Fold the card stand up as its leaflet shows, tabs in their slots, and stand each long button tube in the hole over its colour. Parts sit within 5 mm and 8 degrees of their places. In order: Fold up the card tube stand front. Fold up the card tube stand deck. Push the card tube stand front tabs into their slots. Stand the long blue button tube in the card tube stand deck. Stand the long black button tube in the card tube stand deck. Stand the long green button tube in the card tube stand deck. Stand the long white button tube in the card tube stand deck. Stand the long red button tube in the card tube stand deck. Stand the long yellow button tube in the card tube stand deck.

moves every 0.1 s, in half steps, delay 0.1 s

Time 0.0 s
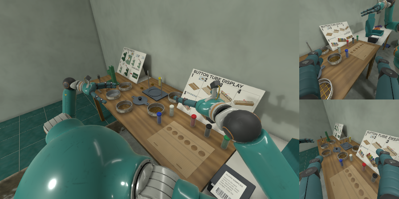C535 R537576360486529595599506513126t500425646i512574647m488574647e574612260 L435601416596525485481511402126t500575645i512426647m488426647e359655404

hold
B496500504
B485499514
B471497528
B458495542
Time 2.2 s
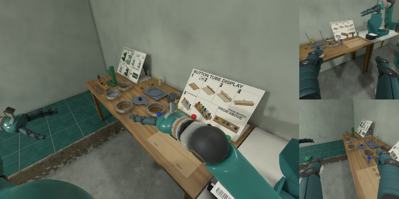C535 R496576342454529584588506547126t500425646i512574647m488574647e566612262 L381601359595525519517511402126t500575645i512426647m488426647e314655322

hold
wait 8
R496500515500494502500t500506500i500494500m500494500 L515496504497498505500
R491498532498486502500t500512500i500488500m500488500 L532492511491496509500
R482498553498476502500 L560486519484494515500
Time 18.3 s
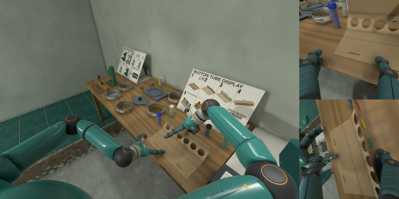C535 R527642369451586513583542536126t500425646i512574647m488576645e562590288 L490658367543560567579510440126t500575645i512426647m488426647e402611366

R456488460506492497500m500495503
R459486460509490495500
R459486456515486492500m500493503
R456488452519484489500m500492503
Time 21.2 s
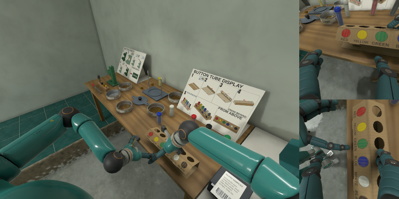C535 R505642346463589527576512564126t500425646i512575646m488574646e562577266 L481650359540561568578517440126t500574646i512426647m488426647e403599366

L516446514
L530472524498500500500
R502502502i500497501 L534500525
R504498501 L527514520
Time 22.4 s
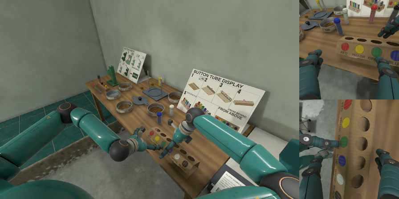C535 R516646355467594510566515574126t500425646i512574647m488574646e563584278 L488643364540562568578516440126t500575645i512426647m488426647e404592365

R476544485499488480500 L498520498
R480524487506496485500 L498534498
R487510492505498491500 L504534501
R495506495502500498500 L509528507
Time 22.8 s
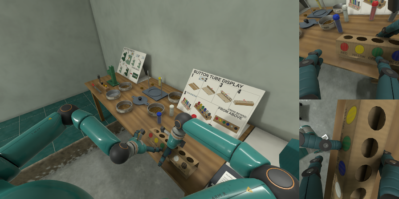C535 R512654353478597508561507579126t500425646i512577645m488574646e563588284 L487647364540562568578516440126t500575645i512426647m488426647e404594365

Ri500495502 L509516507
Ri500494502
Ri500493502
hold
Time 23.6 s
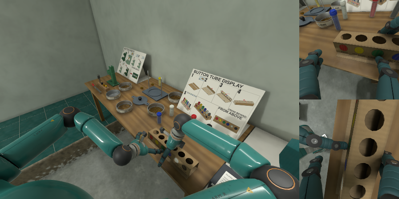C535 R512654353479597509561506579126t500425646i512576645m488574646e563588284 L489653365540562567578516439126t500575645i512426647m488426647e405598365

Ri500492503 L509514507
L507506507t500500501
Ri500491504 L507502509
L510500511502496500500t500499501
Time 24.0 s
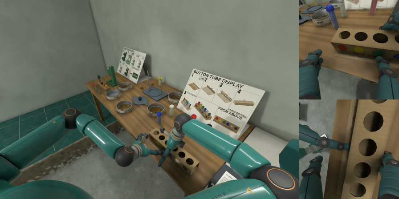C535 R512654353479597509562506578126t500425646i512576645m488575646e563588284 L490656366541562567577516438126t500576645i512426647m488426647e406600365

R495502497i500490505m500499501 L512500512t500498501
Ri500488505
Ri500486506
Ri500485506m500496502 Lt500497500
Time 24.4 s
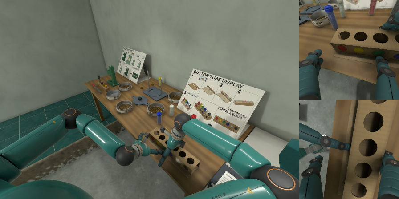C535 R513654353479597509562506578126t500425646i512579645m488577646e563588284 L491656366541562567576516438126t500576646i512426647m488426647e406600365

Ri500484506
R493504495t500505500i500490504 L505500507t500493500i500505500m500505500
R500504500t500512500i500495502m500498501 L501498504t500486501i500512500m500512500
R507504505i500496502 L494498501t500486501i500512500m500512500
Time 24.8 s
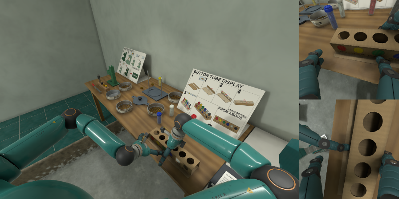C535 R513654353479597509562506578126t500427646i512577645m488576646e563588284 L491656366542562566576516437126t500576644i512429647m488429647e405600365

R512500510t500509499i500497501m500499500 L490496498t500487501i500511500m500511500
R514490512t500506500 L486492490t500492500i500511500m500511500
R516472512t500506500 L483482484t500494500i500511500m500511500
R514454512t500505500 L481470481t500495500i500511500m500511500
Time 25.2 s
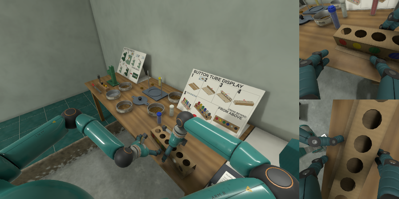C535 R515653355478597508561507579117t500439646i512574647m488574647e563589285 L489655365540561568578516440099t500560646i512444647m488444647e405600365

R509436509t500504500 L481452483t500494500i500511500m500511500
R507424507t500503500 L482436491t500493500i500511500m500511500
R503422508504504501500t500503500 L484428502498498500500t500492500i500511500m500511500
R496432513507510503500 L482428515t500491500i500505500m500505500
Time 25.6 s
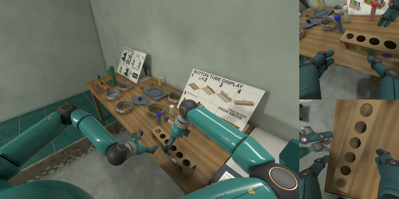C535 R518639357478597509561507579112t500444646i512574646m488574647e562586285 L485643362540561568578516440079t500553646i512457647m488457647e403594366

R493452519511520504500t500502500 L465428538498496500500t500491500i500505500m500505500
R490468528515528506500 L448430558496494499500t500491500i500504500m500504500
R492478529519532507500t500501500 L441432568496494499500t500491500
R494480527519532507500t500501500 L438436568496494499500t500497499i500505499m500505499
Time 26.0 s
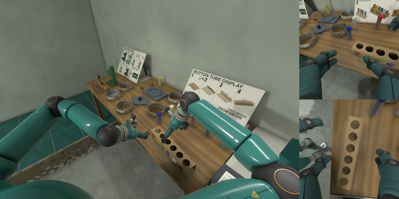C535 R516629362477595522573502568110t500446646i512574646m488574647e562584284 L477628372538563568580514442062t500542646i512463647m488463647e393585369

R495482523519532507500t500494500i500496501m500497501 L436438568496492499500t500488498i500511498m500511498e412464507
R495484523519532507500t500505502i500487504m500488504 L429440565494492499500t500496500i500503500m500503500
R499486518519532507500t500498500i500492500m500492500 L420442557494494499500t500499500i500497500m500497500
R500488514519532507500t500503499i500490499m500490499 L412448548496494499500i500494501m500494501
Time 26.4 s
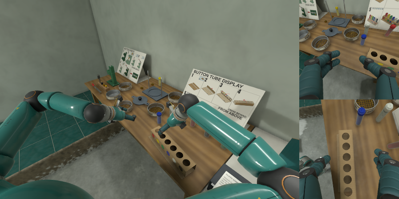C535 R515626367479590538586498551109t500444646i512570648m488571648e562582280 L464616384535565568583512445047t500534645i512470646m488470646e374578370

R503490510519532507500i500494498m500494498 L407452542496492499500
R503492508519532507500i500492498m500492498 L407454538496492499500
R505492505519532507500t500502500i500490500m500490500 L404456535496494499500
R506492501517530506500t500504500i500489500m500489500 L399460529494494499500e406486466
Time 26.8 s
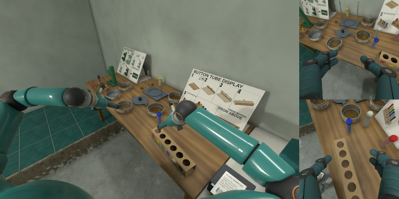C535 R516623370486583555596498529094t500447645i512558647m488559647e563580274 L445606394533567567586509449055t500537645i512464647m488464647e353575368

R506494497515526506500t500505500i500488500m500488500 L394468520494492499500e405486458
R504496497513522506500t500506500i500488500m500489500 L392474510496492499500
R502498500509512503500t500505500i500488500m500489500 L389482503496492499500
Rt500506500i500495500m500490500 L389484499494492501500
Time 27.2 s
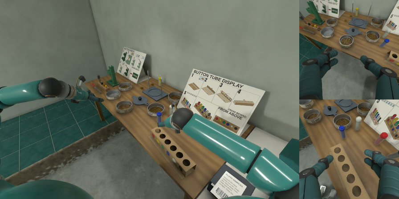C535 R517622370494575566600500508074t500453646i512543647m488545647e562578270 L420598398530569566588506454055t500537645i512464647m488464647e332573359

Rt500506500i500495500m500495500 L388486495494494501500
Rt500507500i500497500m500496500 L389492488494494499500
Rt500504500i500493499m500493499 L391500476494492499500
Rt500516497i500484497m500484497 L394508468496492499500
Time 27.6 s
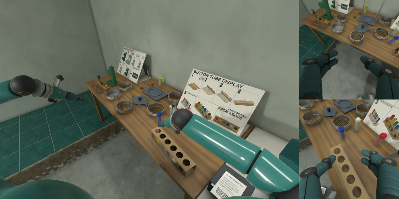C535 R517622371495574567600500508061t500460646i512537647m488537647e562578270 L396596396527571565591503458055t500537645i512464647m488464647e312574344

Rt500504500i500497500m500497500 L395512463496492499500
Rt500500501i500503501m500504501 L397514461494492499500
Rt500495501 L410512465494494499500
L429512472496496499500e472508411
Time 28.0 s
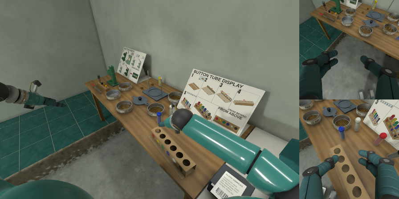C535 R517622370495574567600500508050t500465646i512533646m488533647e562578270 L373598388524573564593501464055t500537645i512464647m488464647e297574319

Ri500502500m500502500 L461508486e487510455
L487502496498498500500e496504488
hold
hold
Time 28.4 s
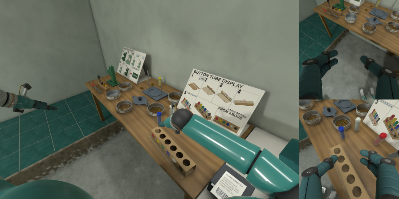C535 R517622371495574567600500508055t500463645i512535647m488536647e562578270 L366599385524574563594500465055t500537645i512464647m488464647e293575307

hold
hold
R498500498
hold
hold
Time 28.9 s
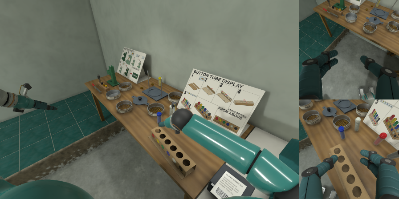C535 R517622370495574567600500508055t500463645i512536647m488536647e562578270 L366599385523574563594500465055t500537645i512464647m488464647e294575307

hold
B502501497
B507504488
B514509475
B520513463
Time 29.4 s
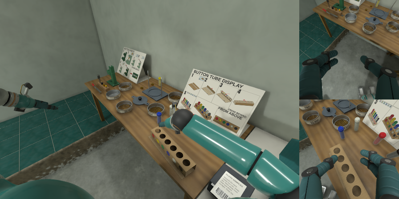C535 R518621370496574567600500507055t500463645i512536647m488536647e562578269 L368599387524574563593500464055t500537645i512464647m488464647e294575310

B527516452
B532519443
B537522435
B540524429
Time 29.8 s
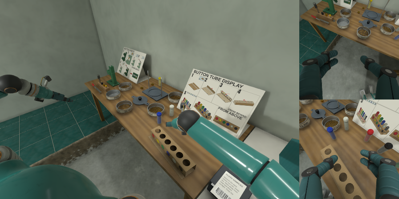C535 R528621368505574567600500493055t500463645i512536647m488536647e558578262 L382599405532574559588500452055t500537645i512464647m488464647e298575339

B542525424
B543525422
B544524422
B543524425
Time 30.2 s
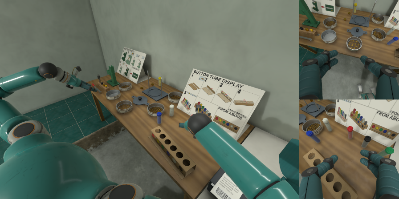C535 R544621362519574564596500471055t500463645i512536647m488536647e550578251 L409599431545574550575500433055t500537645i512464647m488464647e313575384

B540523429
B536521435
B532519442
B526516452
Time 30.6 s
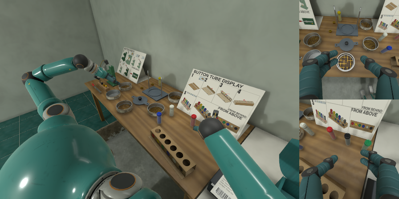C535 R558622353533574559587500451055t500463645i512536647m488536647e540578244 L441599449554574539559500419055t500537645i512464647m488464647e338575424

B520512463
B514509475
B507505487
hold
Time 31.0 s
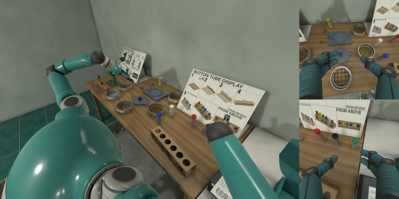C535 R565622347539574554581500442055t500463645i512536647m488536647e534578240 L461599455558575532549500413055t500537645i512464647m488464647e354575443

hold
hold
R500500500
hold
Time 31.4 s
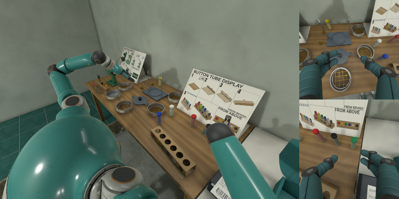C535 R565621346540574554581500441055t500463645i512536647m488536647e534578240 L461599455559574532548500412055t500537645i512464647m488464647e355575444

hold
hold
L512500486500506500500
L528500469500512500500
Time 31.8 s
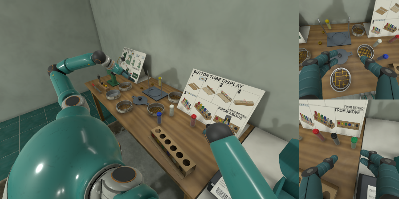C535 R565621346540574554581500441055t500463645i512536647m488536647e534578240 L461599455559574532548500412055t500537645i512464647m488464647e355575444

L551500448500520498500
L568502431502528498500
L575510422502530498500
L573522422502530498500
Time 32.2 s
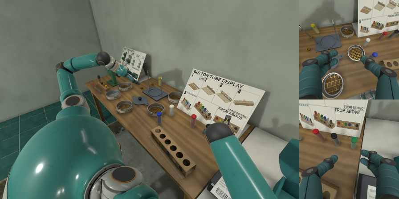C535 R565621346540574554581500441055t500463645i512536647m488536647e534578240 L473599443564573522533500405055t500537645i512464647m488464647e364574449

L570542427500530498500
L565560434500528498500
L558574441500524498500e568516524
L551584448502520498500e566520520
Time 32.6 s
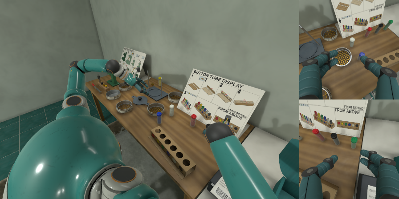C535 R565621346540574554581500441055t500463645i512536647m488536647e534578240 L488610427568573508512500401055t500537645i512464647m488464647e381576457

L547588450502520498500
L546584455500518500500
L535566464500514500500
L523544476500510498500
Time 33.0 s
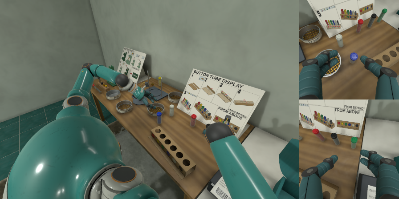C535 R565622346540574554581500441055t500463645i512536647m488536647e534578240 L497628417569572499499500400055t500537645i512464647m488464647e396582462

L510522488
hold
hold
hold
L506508497t500495500i500505500m500505500
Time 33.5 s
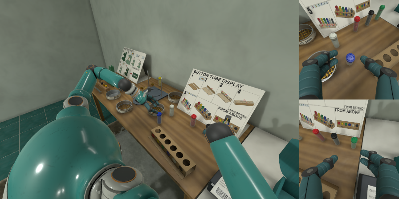C535 R565621346540574554581500441055t500463645i512536647m488536647e534578240 L499632414570572497495500400055t500537645i512464647m488464647e400586463

L509516493
L511526490i500505500m500505500
L509532493t500496500i500505500m500505500
L507532495t500496500i500505500m500505500
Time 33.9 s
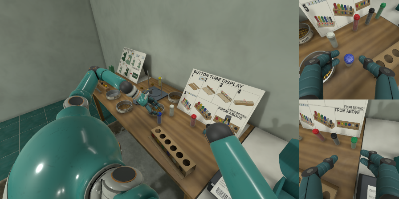C535 R565621346540574554581500441055t500463645i512536647m488536647e534578240 L501636413570572497495500400046t500532645i512469647m488469647e403588463

L504530499t500496500i500505500m500505500e508510501
L502522500t500496500i500505500m500505500
L500514500t500496500i500505500m500505500
L500508500t500496500i500505500m500505500
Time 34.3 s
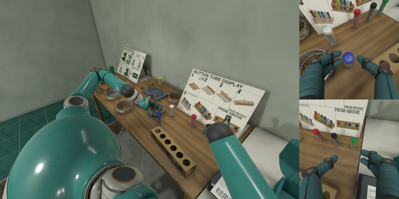C535 R565621346540574554581500441055t500463645i512536647m488536647e534577240 L502641412570572497495500400036t500528645i512474647m488474647e405591464

L500504500t500496500i500505500m500505500
Lt500496500i500505500m500505500
Lt500496500i500505500m500505500
Lt500496501i500505500m500505500
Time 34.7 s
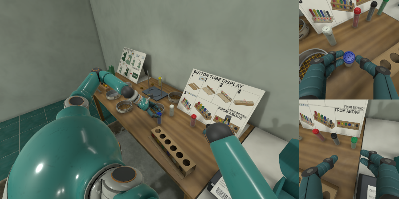C535 R565621346540574554581500441055t500463645i512536647m488536647e534578240 L502642412570572497495500400026t500523645i512480647m488480647e406591464

L500498500t500499500i500501500m500501500
L500482500t500496498i500503498m500503498
L500462498t500492497i500506498m500506498
L502436488502504500500t500491497i500506498m500507498
L506420471500508502500i500506498m500507498
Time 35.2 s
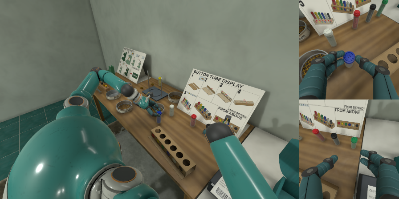C535 R565622346540574554581500441055t500463645i512536647m488536647e534578240 L502640412570572497495500400024t500523645i512481647m488481647e405589463

L516430443500516502500i500506498
L524454419502522502500e567476490
L528478407502526502500e583486485
L528490403502528500500e584494481
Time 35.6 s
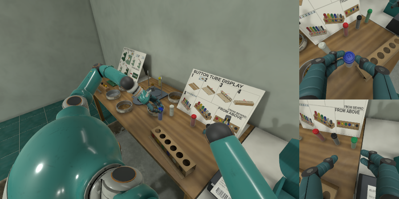C535 R565621346540574554581500441055t500463645i512536647m488536647e534578240 L504625404568572491487500401023t500522645i512482646m488481647e414583462

L528496403500528500500
L528500403500528502500
L529498400502528502500
L529500400502526500500
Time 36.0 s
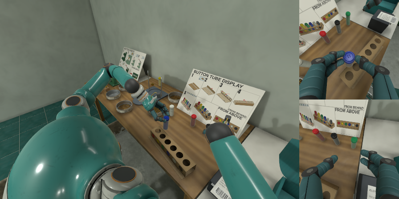C535 R565622346540574554581500441055t500463645i512536647m488536647e534578240 L511623380564573477465501406023t500522645i512482646m488481647e433583456

L528502403500526500500e578500454
L525506411500526500500e566498456
L517518441502518500500
L508526472500508500500
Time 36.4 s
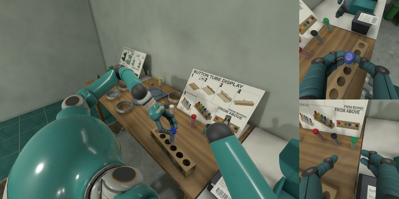C535 R565622346540574554581500441055t500463645i512536647m488536647e534578240 L517624360558574466447502415023t500522645i512482646m488481647e450583447

L501520494
L500508500
hold
hold
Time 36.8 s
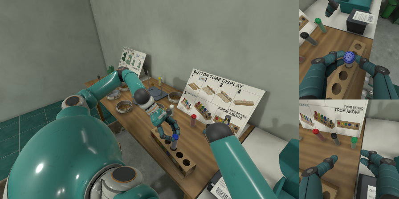C535 R565621346540574554581500441055t500463645i512536647m488536647e534578240 L518628356557574464444502417023t500522645i512482646m488481647e453585445

L496504503499500496500
L493510505499500494500
L492516503499500494500
L498522502
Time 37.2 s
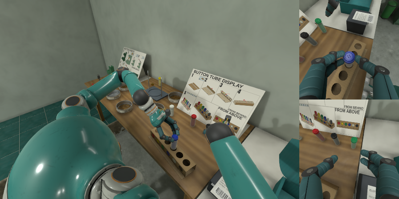C535 R565621346540574554581500441055t500463645i512536647m488536647e534578240 L517629356558572463444503417023t500522645i512482646m488481647e452586446

L500534500
L500542500
L500546502
L500542502
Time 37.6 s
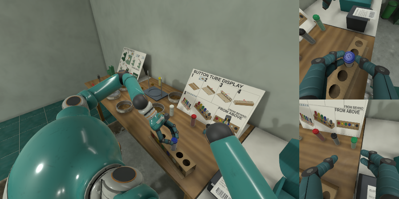C535 R565621346540574554581500441055t500463645i512536647m488536647e534578240 L516634356559572463444504417023t500522645i512482646m488481647e453592446

L500530500
L500516500
hold
L500504500500500502500
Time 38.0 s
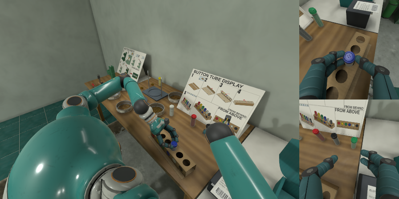C535 R565621346540574554581500441055t500463645i512536647m488536647e534578240 L517641356560571463444504417023t500522645i512482646m488481647e453597447

hold
hold
Lt500494498i500504499m500506498
Lt500498500i500501500m500502500
L500502500t500501500i500499500m500499500
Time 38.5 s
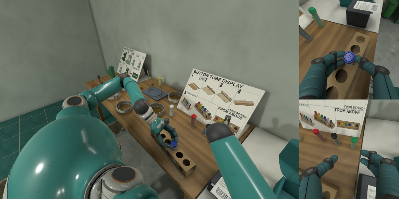C535 R565621346540574554581500441055t500463645i512536647m488536647e534578240 L516641356559571463444503417023t500522645i512482646m488481647e453597447

L500498500t500502500i500498500m500498500
L502484500t500503500i500497500m500496500
L506466501t500504500i500495500m500496500e500470498
L524452513500496500500t500512500i500486500m500487500e498458498
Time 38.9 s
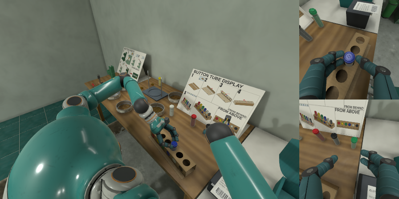C535 R565622346540574554581500441055t500463645i512536647m488536647e534578240 L517639356559572463444503417028t500525645i512480646m488479647e453596447

L544450526498494498500t500512500i500485500m500486500
L567468538498490498500
L582488548498488498500
L589498551498488498500
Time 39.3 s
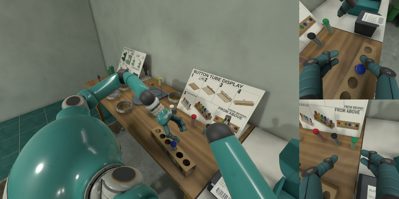C535 R565621346540574554581500441055t500463645i512536647m488536647e534578240 L528631363562571466449503414054t500536645i512465646m488465647e452589446

L591502551496488499500
L589502551498486498500e518502485
L589500551498486498500
L588498547498488498500
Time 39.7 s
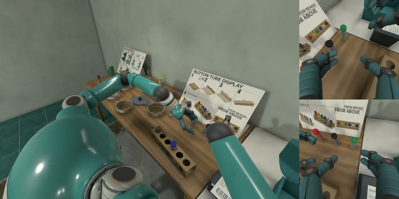C535 R565621346540574554581500441055t500463645i512536647m488536647e534578240 L548631374565570470457501410056t500537645i512464646m488464647e456591444

L582502546498488498500
L564502537498490498500
L542500526500492498500
L522500513500496498500
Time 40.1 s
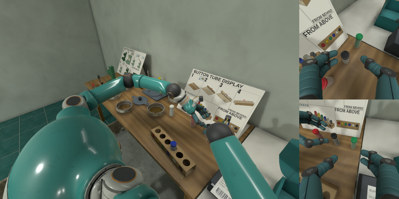C535 R565621346540574554581500441055t500463645i512536647m488536647e534578240 L563632383568569474464500407056t500537645i512464646m488464647e461593439

hold
L500500500
hold
L500500500t500496500i500504500m500504500
L506508497t500495500i500505500m500505500
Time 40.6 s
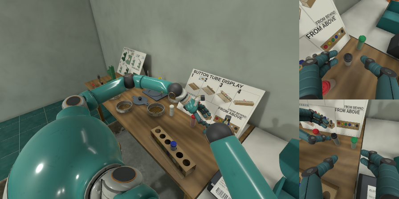C535 R565621346540574554581500441055t500463645i512536647m488536647e534578240 L565632384568568475465500406056t500537645i512464646m488464647e462594438

L512518496t500495500m500505500
L513528494t500495500i500505500m500505500
L512532496t500495500i500505500m500505500
L508534499t500495500m500506500
